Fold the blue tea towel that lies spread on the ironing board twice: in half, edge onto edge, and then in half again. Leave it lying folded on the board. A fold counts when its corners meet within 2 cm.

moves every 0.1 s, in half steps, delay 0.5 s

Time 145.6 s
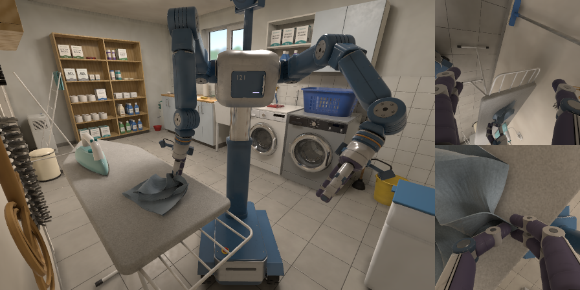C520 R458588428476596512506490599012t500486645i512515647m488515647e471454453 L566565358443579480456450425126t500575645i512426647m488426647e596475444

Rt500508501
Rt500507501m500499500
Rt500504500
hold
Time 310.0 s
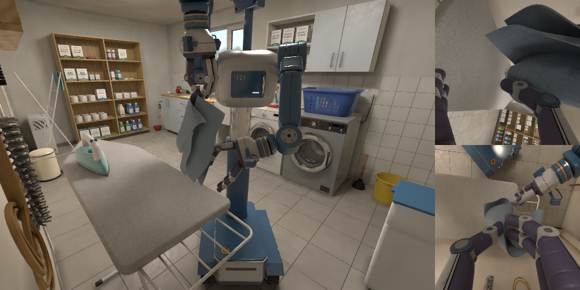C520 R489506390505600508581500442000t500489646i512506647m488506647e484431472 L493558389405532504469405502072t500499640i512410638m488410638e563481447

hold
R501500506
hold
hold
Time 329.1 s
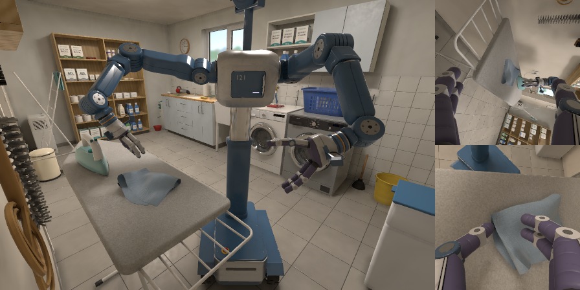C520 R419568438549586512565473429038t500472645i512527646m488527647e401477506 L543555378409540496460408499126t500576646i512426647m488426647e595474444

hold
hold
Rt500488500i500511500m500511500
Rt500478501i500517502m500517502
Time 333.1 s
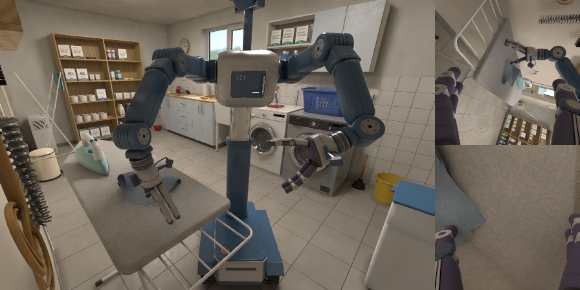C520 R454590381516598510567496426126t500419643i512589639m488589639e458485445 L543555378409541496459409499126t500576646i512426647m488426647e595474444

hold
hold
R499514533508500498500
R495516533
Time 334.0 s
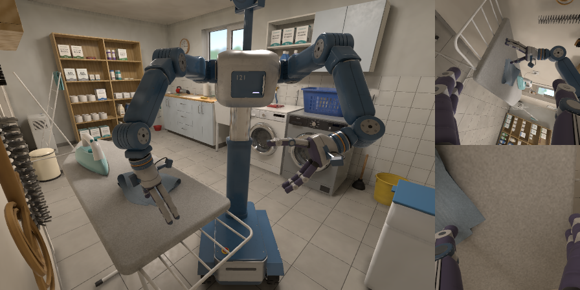C520 R453590381516598510567496426126t500419643i512589639m488589639e458487445 L543555378409541496460409499126t500576646i512426647m488426647e595474444

R507522543511500498500
R507526546
R509526547
hold
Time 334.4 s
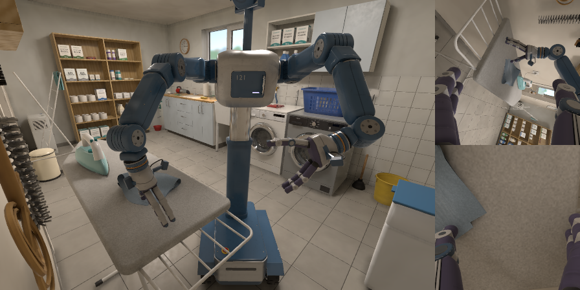C520 R450591380516598510568496426126t500419643i512589639m488589639e457490445 L543555378409541496459409499126t500576646i512426647m488426647e595474444

hold
hold
hold
hold
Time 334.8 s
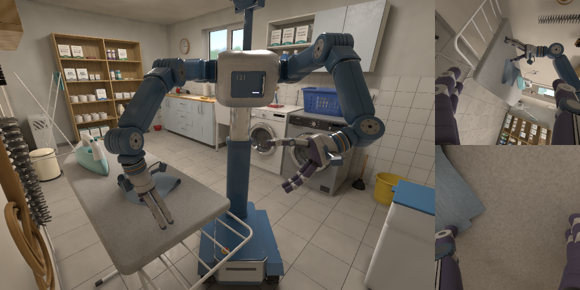C520 R449593379516598511568497427126t500419643i512589639m488589639e457494445 L543555378409541496459409499126t500576646i512426647m488426647e595474444

hold
R512514549
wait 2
R511514551
hold
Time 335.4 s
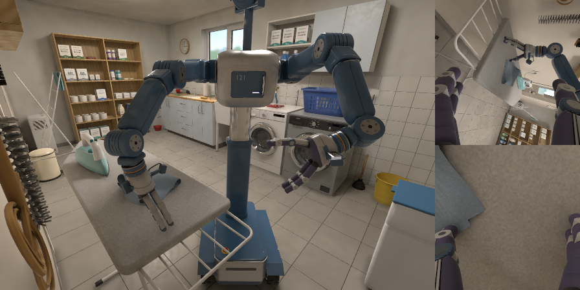C520 R449594379516598511568497426126t500419643i512589639m488589639e457494445 L543555378409541496459409499126t500576646i512426647m488426647e595474444

hold
R514514553508502498500
R521514555
R522512556507502497500
R522512553507500497500
R519512550
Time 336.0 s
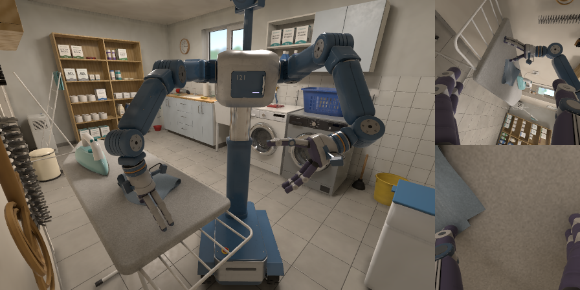C520 R450594379516598511568497426126t500419643i512589639m488589639e458494445 L543555378409541496459409499126t500576646i512426647m488426647e595474444

R518510544507500500500
R520508542506500499500
R518508541
R517506538503500499500
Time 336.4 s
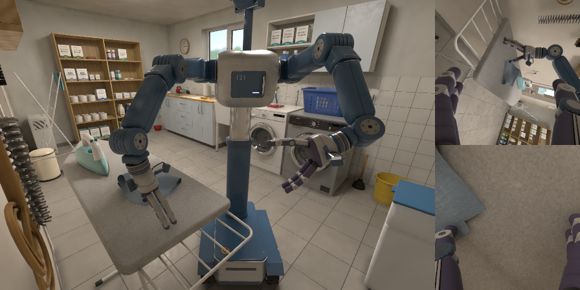C520 R452593381516598510567496426126t500419643i512589639m488589639e458489445 L543555378409541496460409499126t500576646i512426647m488426647e595474444

R515506535
R511504530
hold
hold
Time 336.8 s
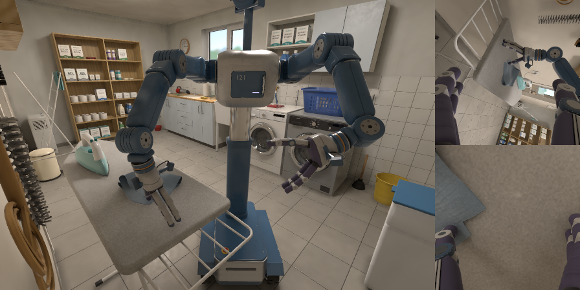C520 R455593383516598510568496426126t500419643i512589639m488589639e459485445 L543555378409541496459409499126t500576646i512426647m488426647e595474444

hold
hold
R499496519
R497490515503502499500
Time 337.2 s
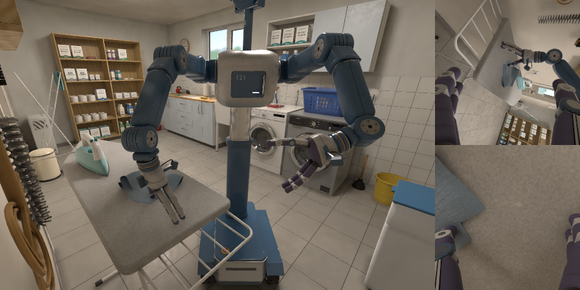C520 R457594385516598510568497427126t500419642i512589639m488589639e459483445 L543555378409541496459409499126t500576646i512426647m488426647e595474444

R494492513
R492500516
R491506520506500499500
R494508520
R496510524
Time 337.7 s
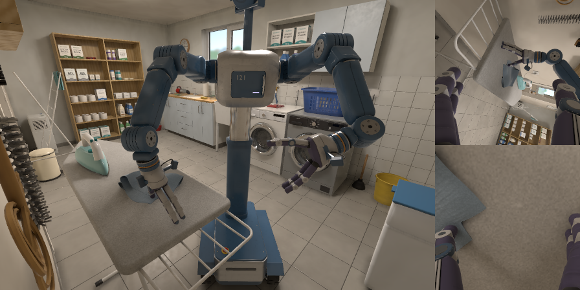C520 R456592384516598510568497426126t500419643i512589639m488589639e459482445 L543555378409541496459409499126t500576646i512426647m488426647e595474444

R498512528
R501516530507500497500
R505518532
R505520535
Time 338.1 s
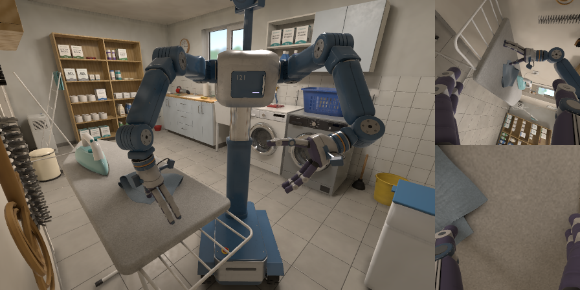C520 R454592383516598510568497426126t500419643i512589639m488589639e458485445 L543555378409541496459409499126t500576646i512426647m488426647e595474444

R507520536
hold
hold
hold
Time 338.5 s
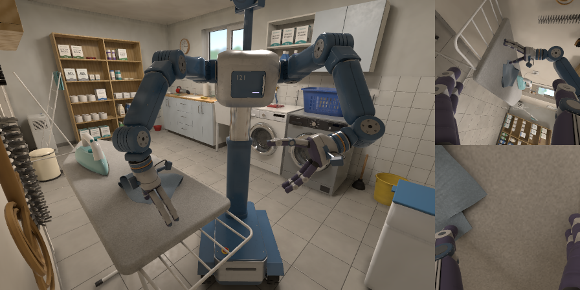C520 R453593382516598510568496426126t500419643i512589639m488589639e458487445 L543555378409541496459409499126t500576646i512426647m488426647e595474444

hold
R508512537
R513510538504502498500
R514508536
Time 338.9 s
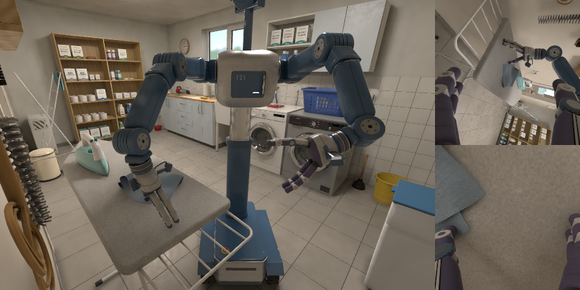C520 R453594382516598511568497427126t500419642i512589639m488589639e458488445 L543555378409541496460409499126t500576646i512426647m488426647e595474444

R514506533503502499500
R515506532501502498500
R513506531
R512504528501502498500
R512504528
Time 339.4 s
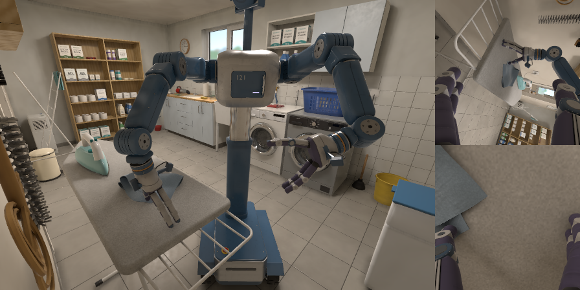C520 R454594383516598511568497427126t500418642i512589639m488589639e459487445 L543555378409541496459409499126t500576646i512426647m488426647e595474444

R512502525
R510502521
R506502519
hold
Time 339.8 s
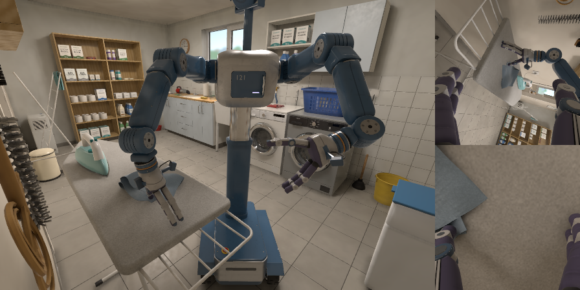C520 R456594385516598511568497427126t500418642i512589639m488589639e459484445 L543555378409541496459409499126t500576646i512426647m488426647e595474444

hold
hold
R507500514498502499500
R514500515
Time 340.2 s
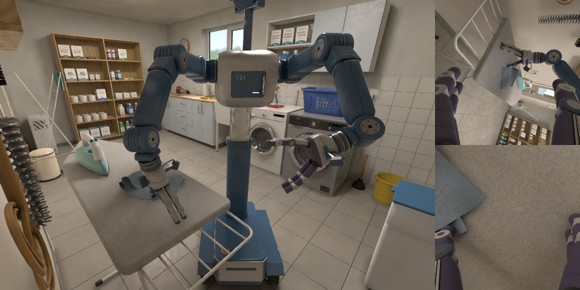C520 R458594386516598511568497426126t500418642i512589639m488589639e460482445 L543555378409541496459409499126t500576646i512426647m488426647e595474444

R517498514
R517498511
R515498510
R515498510
R515498510
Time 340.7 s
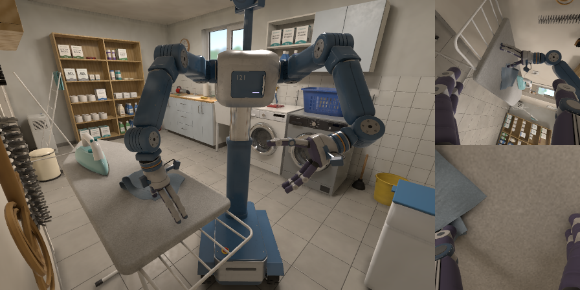C520 R459594387516598511568497426126t500417642i512589639m488589639e460481445 L543555378409541496459409499126t500576646i512426647m488426647e595474444

R513498509497500501500
R509498508
hold
hold
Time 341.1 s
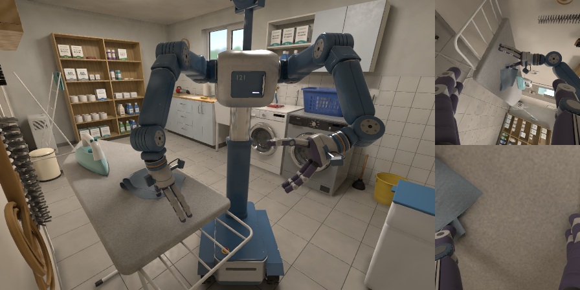C520 R462594388516598511567497426126t500417642i512589639m488589639e462480445 L543555378409541496459409499126t500576646i512426647m488426647e595474444

hold
R496488502
R493478500
R488474499
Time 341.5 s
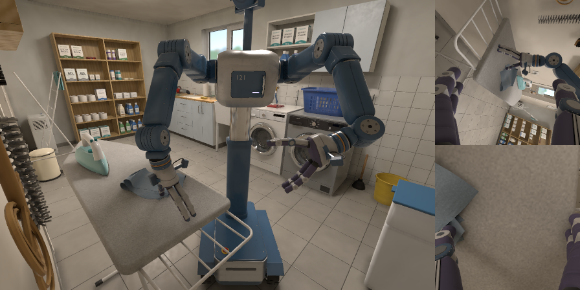C520 R464594388515598510568497427126t500417642i512589639m488589639e463478445 L543555378409541496459409499126t500576646i512426647m488426647e595474444

R487478501500502500500
R486478500
R487480501
R492486504
hold
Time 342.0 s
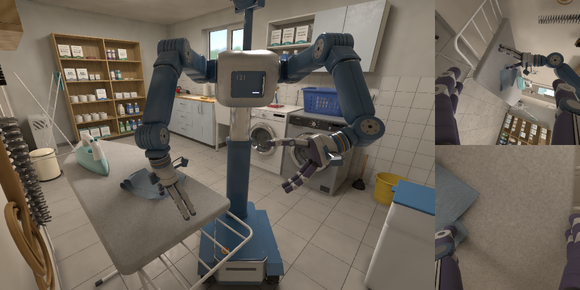C520 R464591387515598510568497426126t500419642i512589639m488589639e462477446 L543555378409541496459409499126t500576646i512426647m488426647e595474444

R499500512503500499500
hold
hold
hold
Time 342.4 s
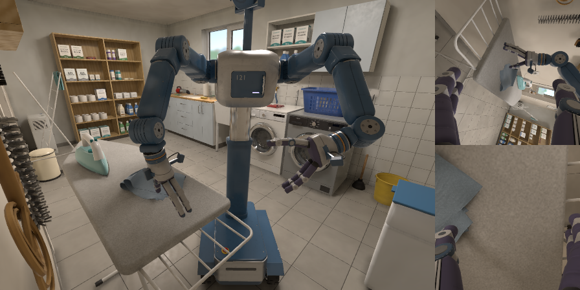C520 R461587385516598509567496426126t500419643i512589639m488589639e461475446 L543555378409541496459409499126t500576646i512426647m488426647e595474444

hold
hold
R502502516
hold
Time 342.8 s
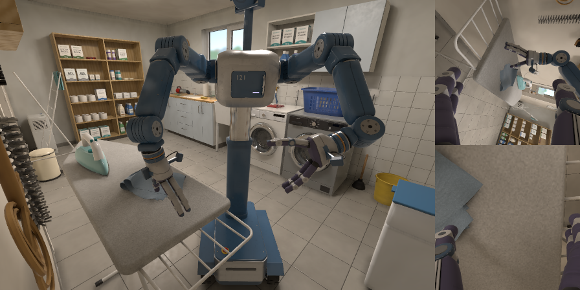C520 R461587385516598510567497426126t500419643i512589639m488589639e461476446 L543555378409541496459409499126t500576646i512426647m488426647e595474444

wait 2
R471478524498500499500
R444462544
R429454558498502499500
R427456564498502499500
R431464569497500498500
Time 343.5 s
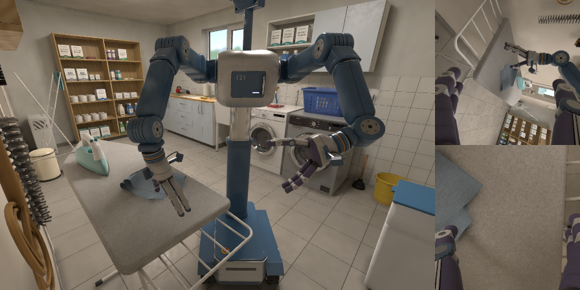C520 R461587385516598510567497426126t500419643i512589639m488589639e461476446 L543555378409541496459409499126t500576646i512426647m488426647e595474444

R437474578
R443480584498500499500
R443482587498502499500
R443482587498502499500
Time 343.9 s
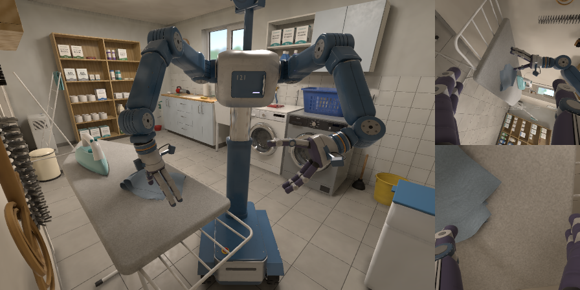C520 R451581393517598508567494426126t500419643i512589639m488589639e449465453 L543555378409540496460409499126t500576646i512426647m488426647e595474444

R448484580500502500500
R457486567
R467488552502500501500
R481492535
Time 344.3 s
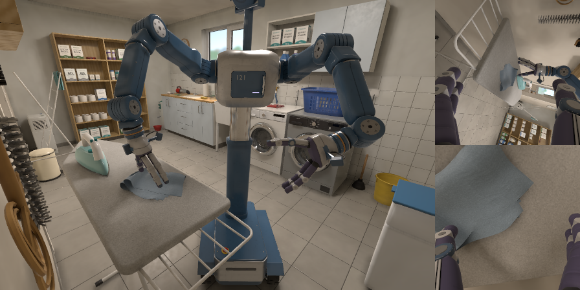C520 R440576408520598505567490427126t500419643i512589639m488589639e432458467 L543555378409540496460409499126t500576646i512426647m488426647e595474444

hold
R495494514
hold
hold
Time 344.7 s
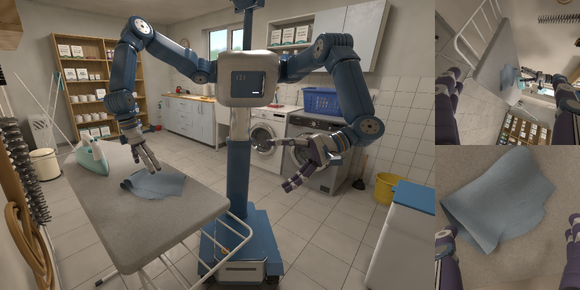C520 R431573420522598503567488427126t500419643i512589639m488589639e417459483 L543555378409541496459409499126t500576646i512426647m488426647e595474444

hold
R501506506500502500500
R505516496498502499500
R508520488
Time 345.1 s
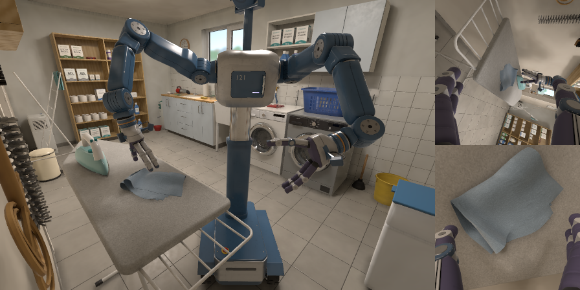C520 R430573422521598504567488427126t500419643i512589639m488589639e416460484 L543555378409541496459409499126t500576646i512426647m488426647e595474444

R508520488498500499500
R506522492498500499500
R502526497498500499500
R498526503
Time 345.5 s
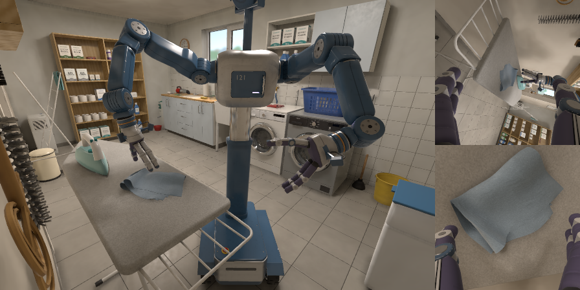C520 R430575421522598503567488427126t500419643i512589639m488589639e418460481 L543555378409541496459409499126t500576646i512426647m488426647e595474444

R494526508
R488522511
R485518511
R485514511500502500500
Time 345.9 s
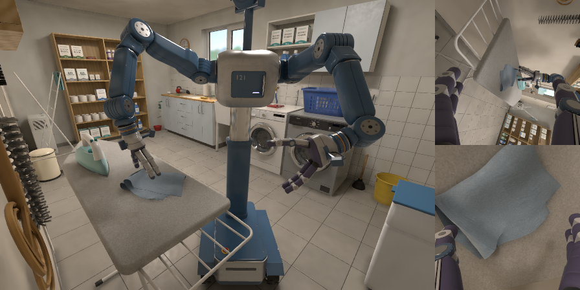C520 R433580417523597503567486427126t500419643i512589639m488589639e423462473 L543555378409541496459409499126t500576646i512426647m488426647e595474444

R488512511
R488512511
R489514509
R492514509
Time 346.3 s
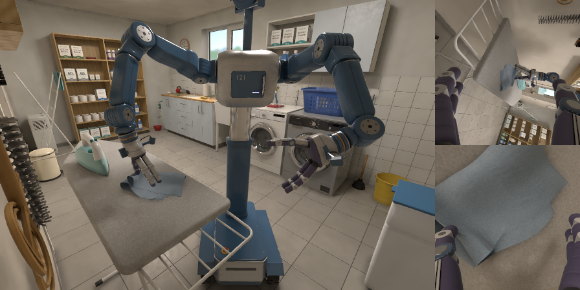C520 R432586416523597502567486427126t500419643i512589639m488589639e424465470 L543555378409541496459409499126t500576646i512426647m488426647e595474444

R493510510
hold
hold
hold
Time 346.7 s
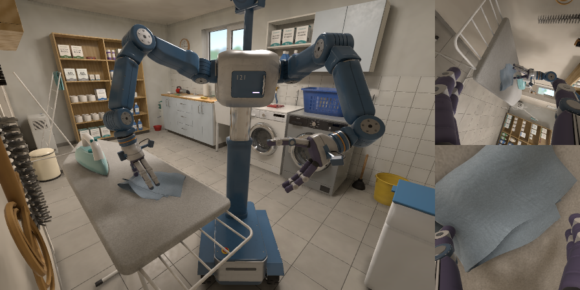C520 R430589417523597502567486427126t500417641i512589639m488589639e424468469 L543555378409540496460409499126t500576646i512426647m488426647e595474444

R496498509
hold
hold
hold
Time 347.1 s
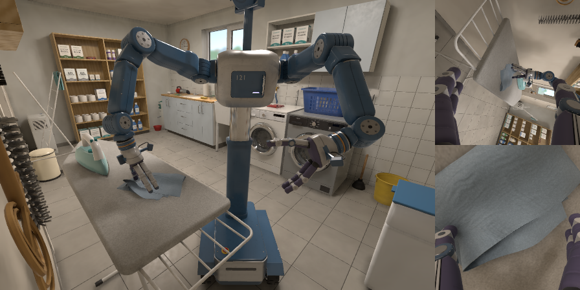C520 R430591417523597502567486427126t500419642i512589639m488589639e424469468 L543555378409540496460409499126t500576646i512426647m488426647e595474444

R489496509
R480496508
R476496508
R476496508
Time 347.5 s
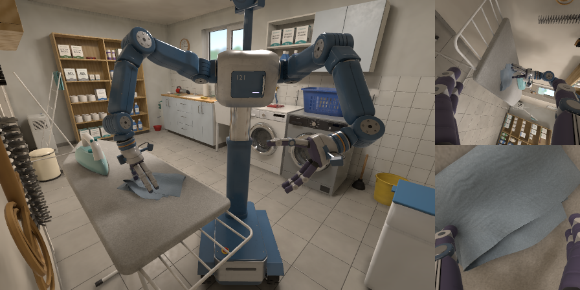C520 R430591416523597502567486427126t500419642i512589639m488589639e424469468 L543555378409541496459409499126t500576646i512426647m488426647e595474444

R476496508
R476496508
R477496506
R477494506
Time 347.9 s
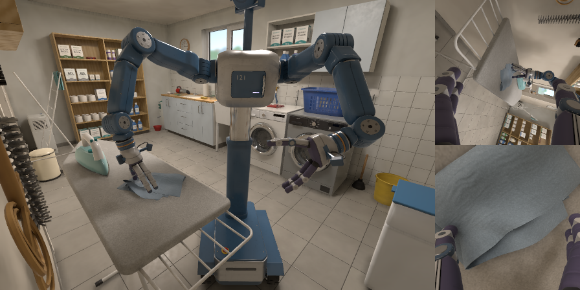C520 R428591416523597502567486427126t500419643i512589639m488589639e423469469 L543555378409540496460409499126t500576646i512426647m488426647e595474444

R478494507
R479494510
R484496509
hold
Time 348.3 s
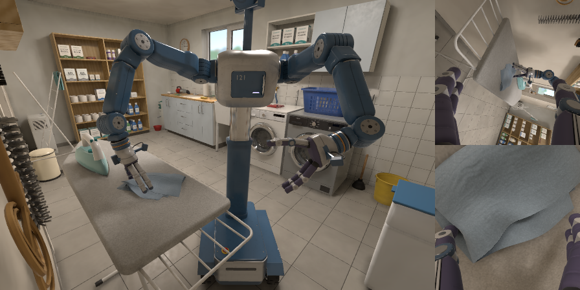C520 R424591416523597502567485427126t500419643i512589639m488589639e422471470 L543555378409541496459409499126t500576646i512426647m488426647e595474444

hold
R498494511
R498488511
R501462503
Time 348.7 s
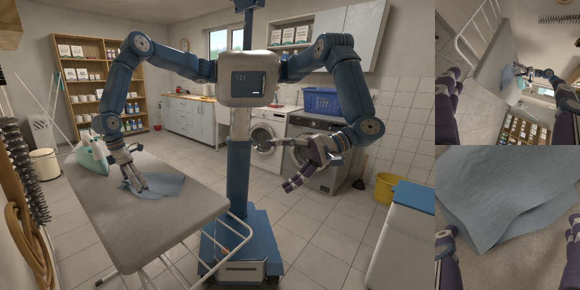C520 R420591416524597502567485427126t500419643i512589639m488589639e421472470 L543555378409541496459409499126t500576646i512426647m488426647e595474444

R507434493502502504500
R522424479505502506500
R536432469507500507500
R550462459508500506500
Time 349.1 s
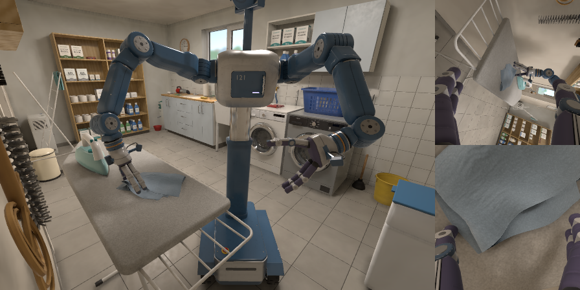C520 R420591415523597502567485427126t500419643i512589639m488589639e421472470 L543555378409541496459409499126t500576646i512426647m488426647e595474444

R561488450
R564508449503502502500
R564512449501502503500
R565514450501500503500
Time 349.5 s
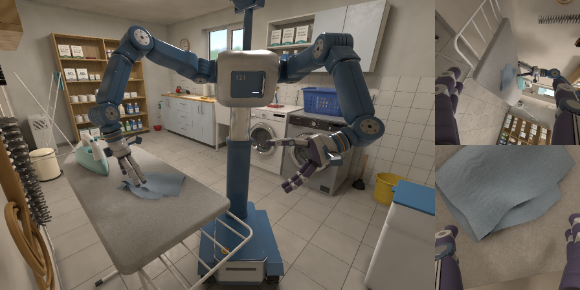C520 R423580411521598503567488426126t500419643i512589639m488589639e425464469 L543555378409541496459409499126t500576646i512426647m488426647e595474444

R567516451501500503500
R563520461502500501500
R555526469502502501500
R541526482502502501500
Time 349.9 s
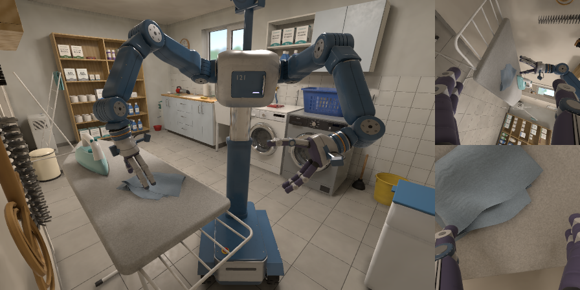C520 R435578400518598507567493426126t500419643i512589639m488589639e440465458 L543555378409541496459409499126t500576646i512426647m488426647e595474444

R529520493502500501500
R515510503
hold
hold
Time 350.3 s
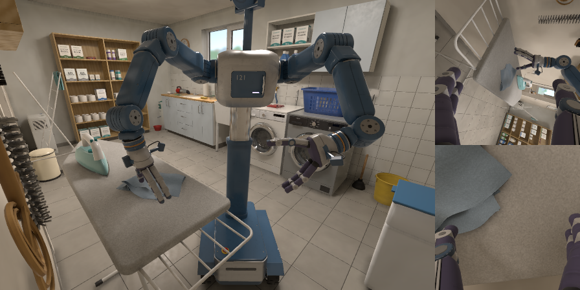C520 R449582389517598509567495426126t500419643i512589639m488589639e453473449 L543555378409541496459409499126t500576646i512426647m488426647e595474444

hold
R499500512
hold
R499500512
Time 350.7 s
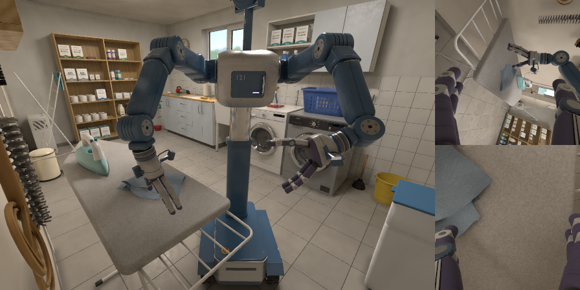C520 R455586386516598510568497426126t500419643i512589639m488589639e457476447 L543555378409541496459409499126t500576646i512426647m488426647e595474444

hold
hold
hold
R504508512
R508516513
